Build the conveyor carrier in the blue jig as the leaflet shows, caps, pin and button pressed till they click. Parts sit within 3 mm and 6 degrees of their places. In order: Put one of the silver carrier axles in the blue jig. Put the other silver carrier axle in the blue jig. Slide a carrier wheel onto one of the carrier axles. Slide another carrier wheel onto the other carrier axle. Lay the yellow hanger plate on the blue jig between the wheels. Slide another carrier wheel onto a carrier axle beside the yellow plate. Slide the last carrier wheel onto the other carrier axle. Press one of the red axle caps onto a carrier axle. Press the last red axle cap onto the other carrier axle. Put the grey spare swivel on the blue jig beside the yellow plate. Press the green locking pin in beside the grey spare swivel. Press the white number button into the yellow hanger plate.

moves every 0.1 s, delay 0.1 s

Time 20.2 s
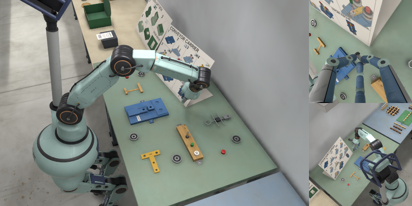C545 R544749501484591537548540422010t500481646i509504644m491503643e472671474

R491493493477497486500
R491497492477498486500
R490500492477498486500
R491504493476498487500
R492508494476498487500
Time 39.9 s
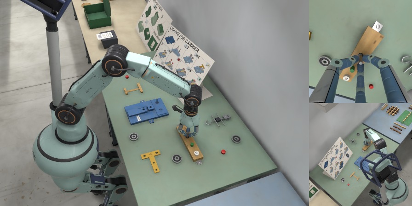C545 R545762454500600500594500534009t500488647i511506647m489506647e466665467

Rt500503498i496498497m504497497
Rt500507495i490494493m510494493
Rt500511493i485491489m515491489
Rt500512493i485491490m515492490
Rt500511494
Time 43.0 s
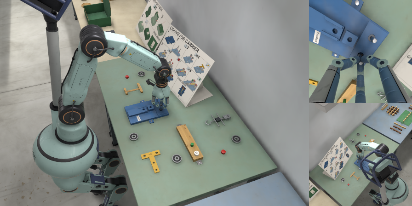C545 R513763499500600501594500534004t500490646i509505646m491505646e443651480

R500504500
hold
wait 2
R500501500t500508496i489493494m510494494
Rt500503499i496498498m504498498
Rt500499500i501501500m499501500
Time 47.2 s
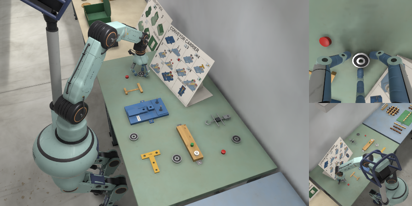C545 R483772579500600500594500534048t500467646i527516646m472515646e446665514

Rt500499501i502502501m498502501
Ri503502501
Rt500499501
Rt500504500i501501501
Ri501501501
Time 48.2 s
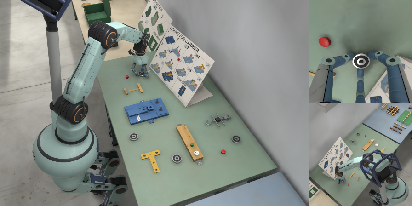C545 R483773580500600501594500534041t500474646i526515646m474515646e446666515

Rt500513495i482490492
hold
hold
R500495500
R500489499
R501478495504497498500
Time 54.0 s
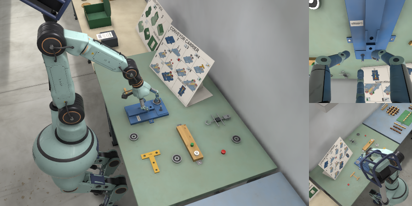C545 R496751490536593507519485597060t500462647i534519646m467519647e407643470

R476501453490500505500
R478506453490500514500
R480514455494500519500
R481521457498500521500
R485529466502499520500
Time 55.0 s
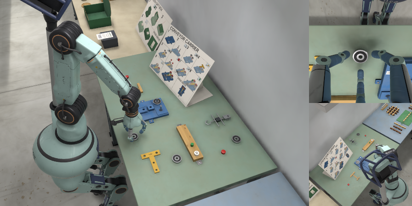C545 R478768456500600500517500598060t500462647i534520646m467519647e420644475

hold
hold
R500505499t500504500i496498500m504497500
R500510499
R500511500i496498500m503498500
R500508500t500505499i495497499m505497499
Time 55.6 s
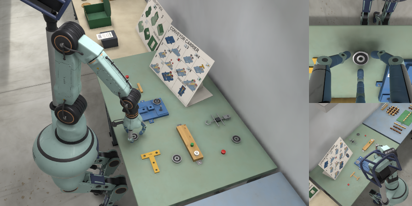C545 R478771456500600500517500598055t500465647i531518646m470518647e423644474

R499504500t500501500i499499500m501500500
hold
R500500500
Rt500499500
Rt500505500i496498500m504498500
hold
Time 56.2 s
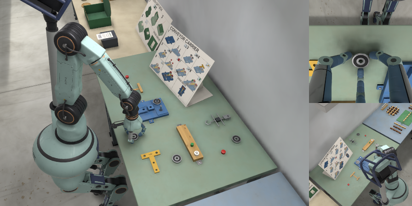C545 R478773456500600500517500598050t500467647i529517646m472517646e424645474

Rt500505500i496498500m504497500
Rt500505500i496498500m501499500
Rt500503499i496498499m504497499
R500501500t500509497i489493496m512493496
Rt500514494i482489492m519489492
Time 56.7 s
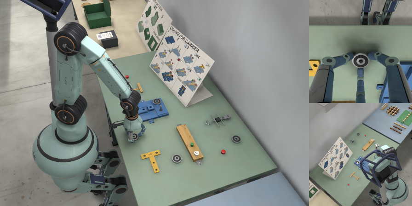C545 R478773456500600500517500598042t500472647i525515647m475515647e424645474

Rt500515494i481489491m519489491
hold
hold
R500499500
R500493500
R501485501500500499500
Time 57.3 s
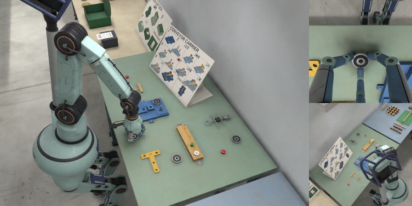C545 R478773456500600500517500598039t500473646i524514646m476514646e424645474

R503474505497500495500
R507464511494499489500
R513462520494498484500
R519467527496498482500
R526476533499498484500
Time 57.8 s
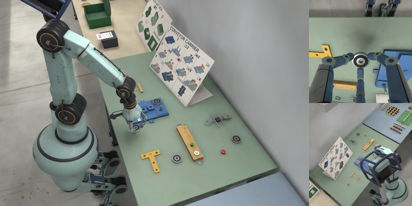C545 R482758461515599494516504599039t500473646i524514646m476514646e405643476

R530485537503498488500
R532494538506497496500
R533500539506497504500
R534505539505498513500
R534507540503498518500
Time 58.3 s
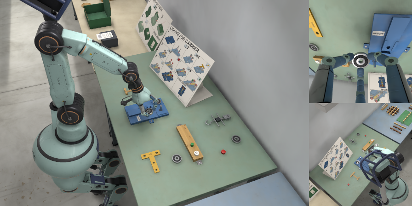C545 R498751481529596498513498599039t500473646i524514646m476514646e408643472

R532509538501498519500
R528511533500498516500
R518512521500499510500
R508511509
R501506502
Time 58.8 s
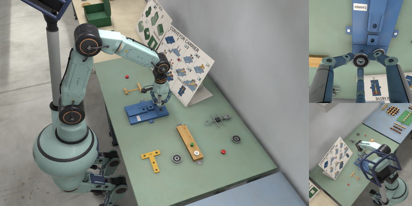C545 R512756499500600500511500599039t500473646i524514646m476514646e440650479

hold
hold
hold
R500503500
R500506500
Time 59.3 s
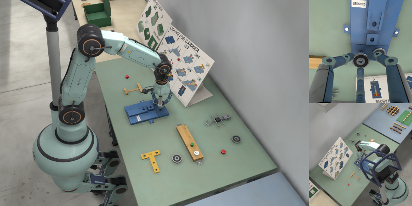C545 R512757499500600500510500599039t500473646i524514646m476514646e441650479

R500507500
R500507499
R500509499
R500512500m519491491
R500514500
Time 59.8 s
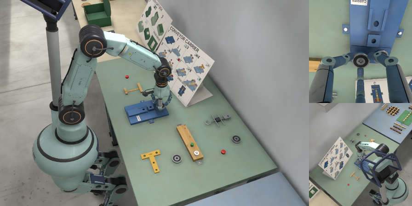C545 R513762499500600500510500599039t500473646i524514646m476514646e443651480

R500513500
R500510500
R500507500
hold
hold
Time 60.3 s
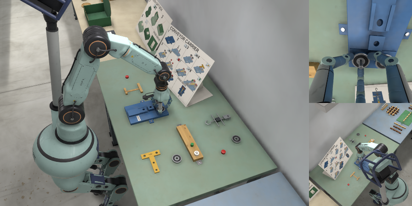C545 R513768499500600500510500599039t500473646i524514646m476514646e446653481

hold
R500501500t500511496i486492494m514493494
Rt500504499i495497499m505497499
Rt500499500i501501500m499500500
Rt500497500i503502500m498501500
Rt500495500i504502500m496503500
Rt500494500i505503500m495503500
R500498500t500494500i505503500m494503500
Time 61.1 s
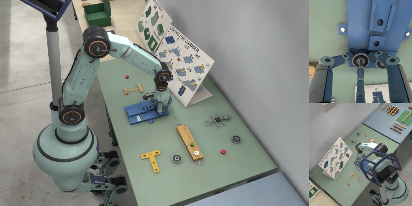C545 R513768499500600500510500599046t500469646i527516646m473516646e446653481

R500494500t500495500m497501500
R500492500t500499500i501501500
R500489500i499500500m501499500
R500475500i499499500
R500463500t500501500
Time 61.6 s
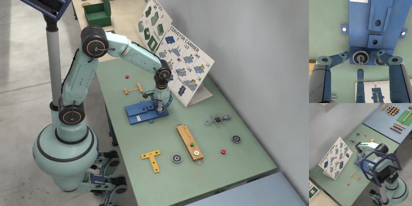C545 R513763499500600500510500599054t500465646i531518646m470518646e444652480

R500473500
R500491500
hold
hold
hold
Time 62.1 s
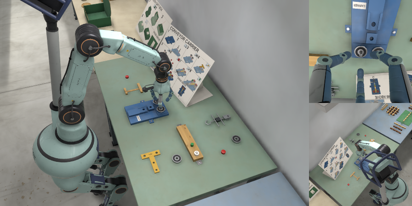C545 R513754499500600500510500599053t500466646i530517646m470517646e439650479

Rt500493502i505503502m494504502
Rt500478504i519511504m481511504
Rt500463502i532519502m468519502
Rt500464499i534520499m466520499
Rt500474496i524514496m476514496
Rt500487497
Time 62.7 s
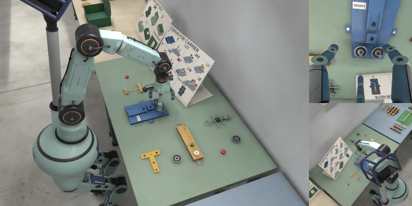C545 R513754499500600500510500599130t500427649i564537649m437537649e439650479

Rt500494498
hold
hold
R499498497t500513500i490494500m511494500
R498496492i489494500
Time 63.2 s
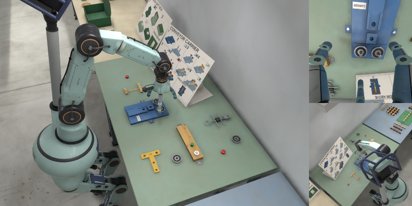C545 R513754499500600500510500599142t500418646i570541647m430541646e439650479

R496495482500502496500t500512500i490494500m510494500
R495496474501503491500t500507500i491495500m509494500
R492495468501505486500t500505500i490494500m510494500
R491494465500507482500t500505500i490494500m510494500
R491495465498507481500t500505500i490494500m510494500
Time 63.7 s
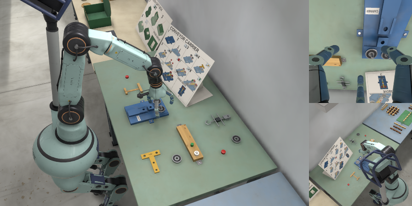C545 R510751487516599501516496599108t500435647i553531647m448530647e429646475

R492495464497508482500t500507500i490494500m510494500
R492496462496510484500t500508500i490494500m510494500
R492497461496511486500t500509500i490494497m510494496
R492497461497512491500t500509499i490494492m510494491
R492498460497512497500t500509500i490494489m511494488
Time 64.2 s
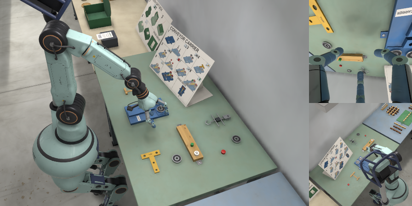C545 R507749466544589491531494595077t500447647i538522645m463521645e410643474

R493501459497512501500t500510498i491495489m504498494
R494503459497513504500t500512492i496498494m504498494
R494507460498513509500t500512489i498499496
R495512462501512513500t500511490i500500499m501500500
R496517464505511515500t500507499i495497498m505497498
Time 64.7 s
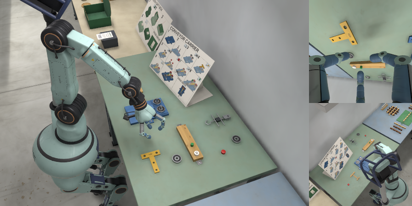C545 R503751444534592480552500585051t500464638i528516633m472516633e412643476

R497522468508509516500t500498503i499500500m501499499
R497528474511508515500t500499499
R498531480513507514500t500501496i499500499m501499498
R499530487511505511500t500502496i501501500m499501500
R500527493508504507500t500501498
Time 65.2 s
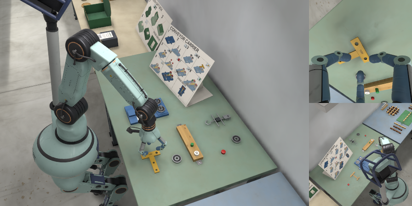C545 R501765430505600495564501577045t500468635i526515632m474515632e436648468

R500520497504502504500t500500498
R500512499
R500506500t500500499i501500500
hold
hold
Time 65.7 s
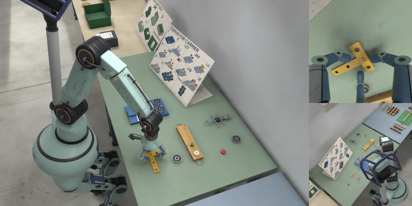C545 R501773429500600500566500575047t500468632i527516632m473516633e446652462

hold
R500504500t500501500i498499499m502499499
R499508500t500503500i495497498m505497498
R500508500t500501500i499499499m502499499
R500506500i501501501m499501501
Rt500499500
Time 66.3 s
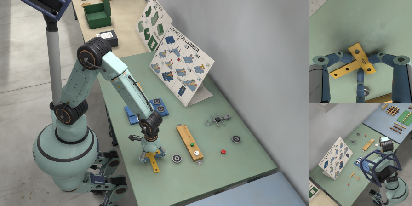C545 R501776429500600500566500575041t500470632i524514631m476514631e448653461

hold
hold
R500501500t500503500i496497500m504497500
hold
Rt500504500i496497500m504497500
Rt500505500i501500500m504498500
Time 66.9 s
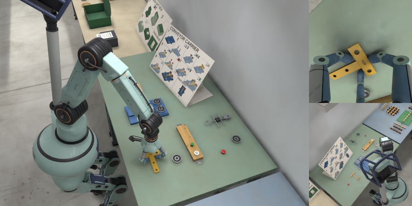C545 R501776429500600500566500575040t500472632i524514633m476514632e448653461

Ri501501500m504498500
Rt500504500m504498500
Rt500503500m504498500
Rt500503500m504498500
Rt500503500m504498500
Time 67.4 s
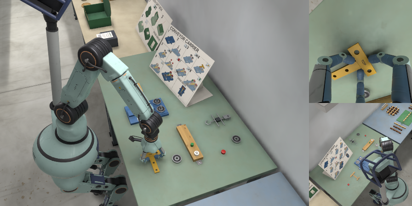C545 R501776429500600500566500575032t500478633i525515633m482511633e448653461

Rt500503500m500501500
Rt500502498i494496498m506497497
Rt500507495i488493493m511493492
R500501500t500510493i484490490m516490488
R500500500t500507496i490494495m512493493
R500493500m511493493
R500484502499501499500
R500472507494506493500t500507495i490495495
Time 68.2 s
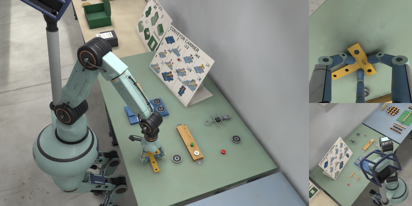C545 R501775429500600500566500575030t500478633i523513632m482510633e448653461

R500463514489511487500t500508495m512493492
R500461521487514483500t500509494i488494494m514492491
R501467526489515481500t500510493i487493493m515491489
R502474530496516479500t500511493i486493493
R502479534503517479500
